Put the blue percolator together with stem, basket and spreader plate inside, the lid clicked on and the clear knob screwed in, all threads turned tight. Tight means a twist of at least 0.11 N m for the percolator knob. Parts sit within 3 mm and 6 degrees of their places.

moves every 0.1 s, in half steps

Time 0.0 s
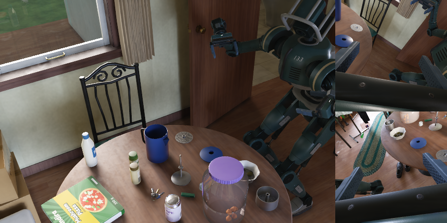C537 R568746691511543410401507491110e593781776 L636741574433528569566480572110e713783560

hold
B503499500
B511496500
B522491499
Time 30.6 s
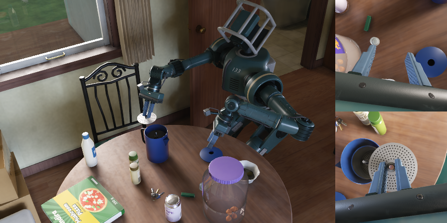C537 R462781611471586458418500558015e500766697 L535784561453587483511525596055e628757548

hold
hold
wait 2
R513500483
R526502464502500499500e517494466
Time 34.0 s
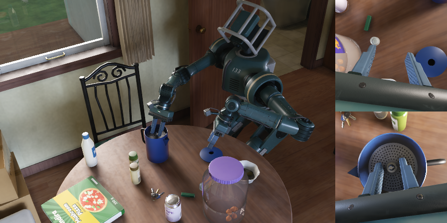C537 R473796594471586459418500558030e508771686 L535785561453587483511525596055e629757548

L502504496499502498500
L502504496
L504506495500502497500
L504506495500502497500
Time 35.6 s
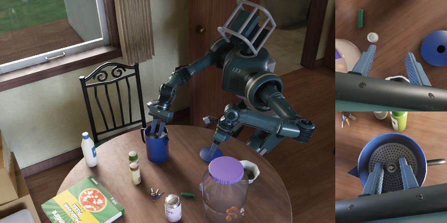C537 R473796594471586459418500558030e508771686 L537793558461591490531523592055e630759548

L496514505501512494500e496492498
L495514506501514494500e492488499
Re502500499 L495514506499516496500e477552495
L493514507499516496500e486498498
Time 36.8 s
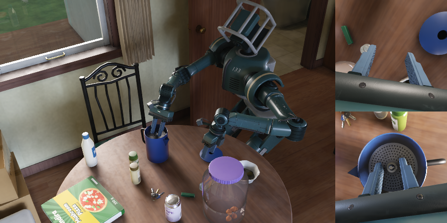C537 R473796594471586459418500558030e508771686 L533800561472596497565521573055e621755546

L494502502494516492500e485446503
L494498499494514495500e487414512
L498500497493514493500
L503500493493514493500
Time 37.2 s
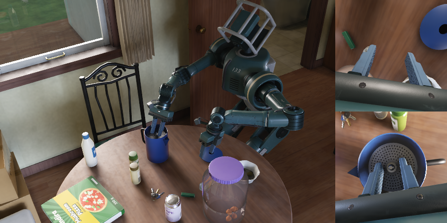C537 R473796594471586459418500558030e508771685 L532801562476597496573521565055e617742548

L501502494493512493500
L501500494494510495500
L501498494494510495500
L503498493494508495500
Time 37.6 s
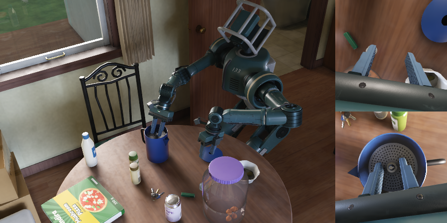C537 R473796594471586459418500558030e508771685 L532800561480598492580521557055e615740548

L501498492494508495500
L500498493495506496500
L501498494497506495500
L503498493497504495500
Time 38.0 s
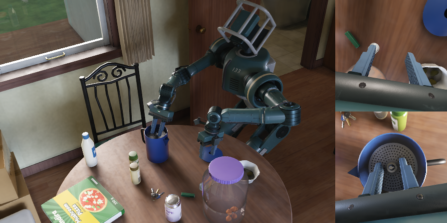C537 R473796594471586459418500558030e508771685 L532800559483598490583520552055e614738549

L503498493496502498500
L502498496497502500500
L500500497499502498500e495466511
L500500497499502498500
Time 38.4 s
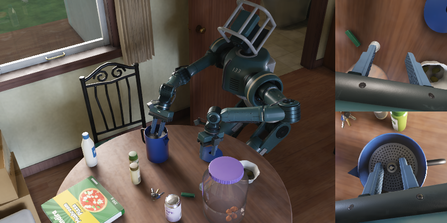C537 R473796594471586459418500558030e508771685 L533800558484598488584519551055e613735550

hold
hold
hold
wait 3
L498498501
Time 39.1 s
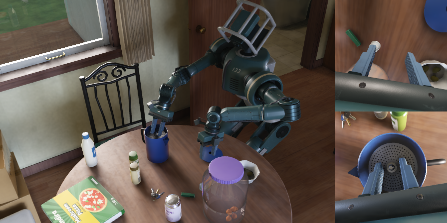C537 R473796594471586459418500558030e508771685 L533800558484598488584520550055e613733550

L495496503
L493496505
L493496505
hold
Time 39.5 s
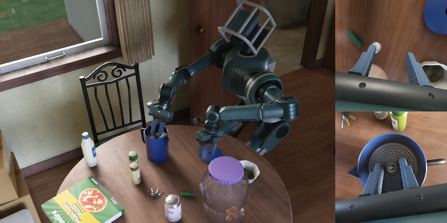C537 R473796594471586459418500558030e508771685 L531799559484598488584520550055e612732551

hold
hold
R500480500 L497508490502500499500
R501456502 L493514480504500495500
R504438512500502500500 L491518474505502494500
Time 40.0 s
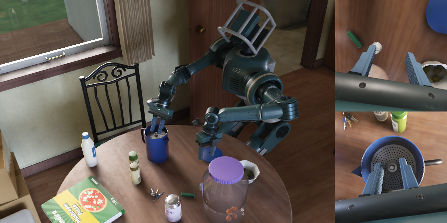C537 R473793594471586459418500558030e508769685 L531800557485598489584518551055e610732551

R505432528500502500540 L492520471505502494500
R509450557500506500540 L492522471504502495500
R515474583500508500540 L490520473504502495500
R517486596500508500539 L490520473505500494500
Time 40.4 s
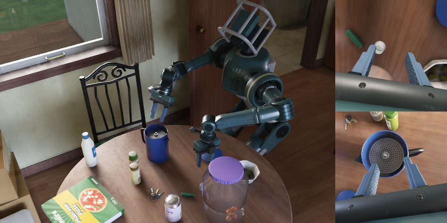C537 R475781606469586460421500561050e502767694 L529805550491599493586511550055e606732550

R518490600499508498500e471538573 L492520471505500494500
R518492600499510498500e473526579 L491520470504502495500
R517492599500510500500e473504586 L490520473504502495500
R518490600501510502500e472478599 L492520471505500494500
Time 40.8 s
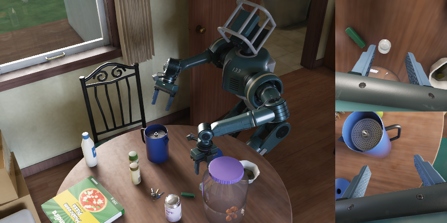C537 R479778628466585461425500566080e496772711 L527810544495600497587505550055e600733550

R519492602500508500500e477462605 L492520471504500492500
R519492602502508499500e485460609 L493518476
R518492600502510499500e495470600 L494512485503502498500
R519492599500510500500e504472598 L497504492
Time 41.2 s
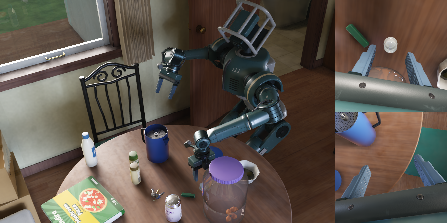C537 R483776650462585463430499571080e493765734 L525813539500600500587500549055e595735551

R518490598499508498500e511478598 L500502497500500500500
R519490595500508497500 L500500500
R516492584502508499500e519488578
R513496562500506500500e518482566
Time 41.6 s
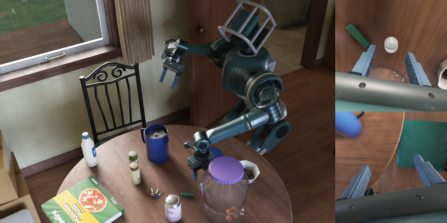C537 R488773670460585465434500576080e496761754 L525814538500600500587500549055e594735551

R506496540500504500500e516484543
R502500520
hold
hold
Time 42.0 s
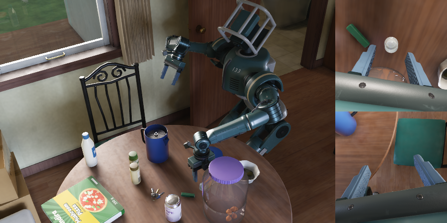C537 R488773676459585466436500577080e498759760 L525814538500600500587500549055e595735551

hold
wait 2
L503502498
L507504495
L507504495
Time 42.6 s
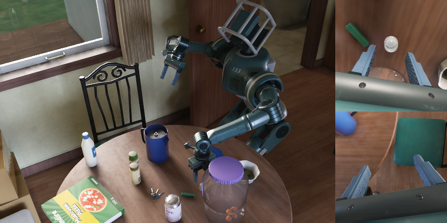C537 R488773676459585466436500577080e498759760 L526814538500600500587500549055e595735550

L507504495
hold
hold
hold
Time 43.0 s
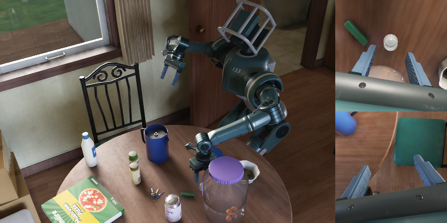C537 R488773676459585466436500577080e498759760 L527815537500600500587500549055e596736550

L499518498499500498500
L497538495
L498548497
L499546498
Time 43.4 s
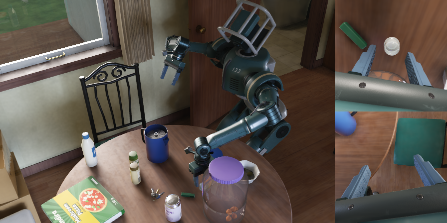C537 R488773676459585466436500577080e498759760 L526821537501600500587499549055e593737550

L500536500
L500526500
L500514500
hold
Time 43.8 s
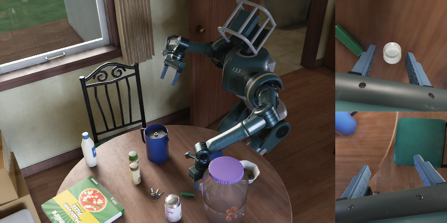C537 R488773676459585466436500577080e498759760 L526827537501600500587500549055e591739550

hold
L500498500498500501460
L500500500500500500460
L502500499500500500460
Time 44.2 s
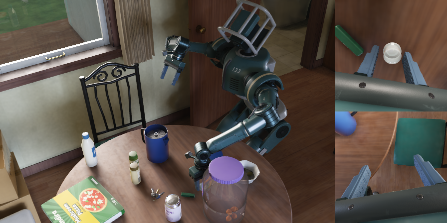C537 R488773676459585466436500577080e498759760 L526827537500600500587500549040e591739550

L500500500500500500460
L500500500
hold
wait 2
L500492503
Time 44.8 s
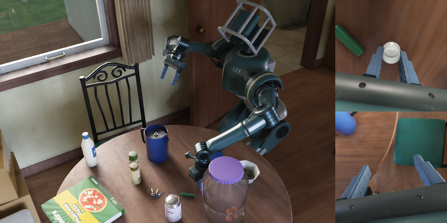C537 R488773676459585466436500577080e498759760 L526827537500600500587500549028e591739550

L499484508
L498478514
L497474517
L497474527
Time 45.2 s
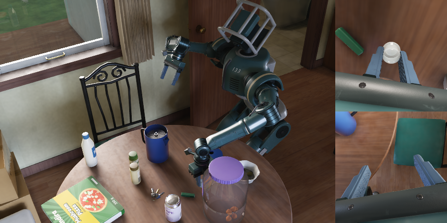C537 R488773676459585466436500577080e498759760 L526823539500600500587500549028e593737550

L498478536500496500500
L500484544500480500500
L499488550500458500500
L500490552500434500500
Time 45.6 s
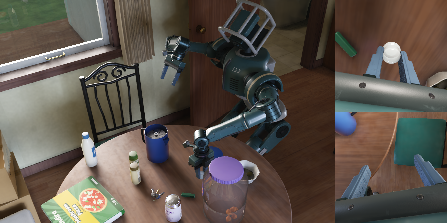C537 R488773676459585466436500577080e498759760 L526819549500600499578500563028e593733552

L503492552500414500500
L505492551500406500500
L508492553500404500500
L512494551500406500500
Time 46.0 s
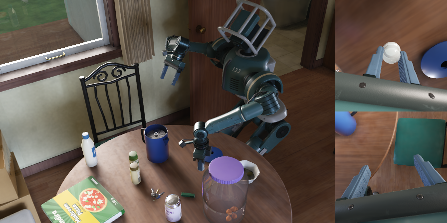C537 R488773676459585466436500577080e498759760 L527817560500600500521500598028e591726555

L515496551500404500500
L519498550500404500500e497468520
L522498548499404498500e504482509
L524498547499404498500e508494501
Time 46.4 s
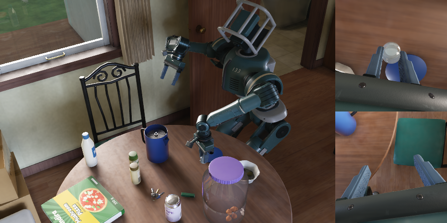C537 R488773676459585466436500577080e498759760 L531816572501600500451500587028e591720559

L522498548498404501500e510496500
L522498548498404501500e510498500
L523500545500404500500e506500498
L520500542500404500500e503496500
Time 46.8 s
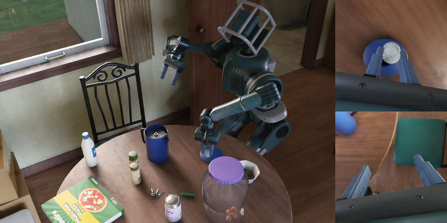C537 R488773676459585466436500577080e498759760 L536816582500600500406500534028e593719559

L518500539500406500500e500496503
L515500531500420500500e501500502
L511500526500434500500e498494504
L508500519500456500500e496490508
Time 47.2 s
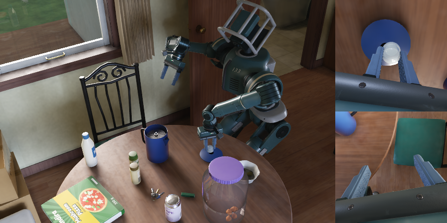C537 R488773676459585466436500577080e498759760 L539816589500600501404500473028e593718559

L507500513500476500500e497492507
L505500507500490500500e500496503
Le498498501
hold
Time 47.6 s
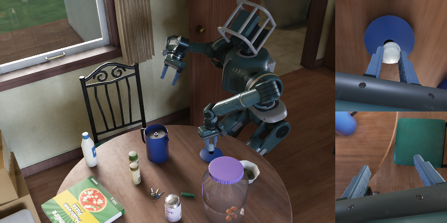C537 R488773676459585466436500577080e498759760 L540816591500600501407500463028e592717560

R500500500
L500502500
L502512503
L503522505
L505526504e487514495
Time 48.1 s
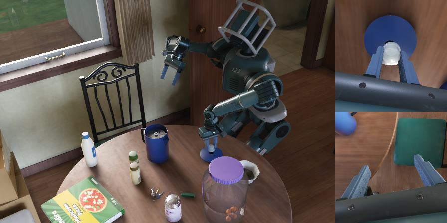C537 R488773676459585466436500577080e498759760 L541819591500600501407500463028e590717561

L504524502e490520490
L503520500e495522489
L504516499500506497500e497520490
L504514499500544497500e497522490
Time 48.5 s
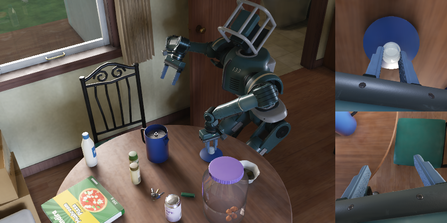C537 R489773676459585466436500577080e498759760 L541822592499600501406500465028e590721558

L504514499502586496500e499520488
L504514499502604496500e497520490
L504514499502608496500e497520490
L503514500502608496500e497516492
